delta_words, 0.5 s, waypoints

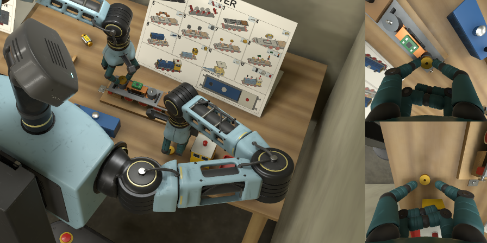R 66 1417 825, 0 100 0, 36 0 93, 32, tips 19 -24 131, 19 24 131, -19 -19 81, -19 12 105. L -99 1369 1028, 0 100 1, -89 0 -46, 18, tips 18 18 131, 19 -16 132, -19 19 81, -19 -12 105. Base. Camera 1459, 5 84 54, 100 -6 0

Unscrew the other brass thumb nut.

R right 0 open 1i500501500m500498504r500509487 L left 11 near 19 ccw 75 close 15t501493498i500513494m500501504r500491487 B500500500
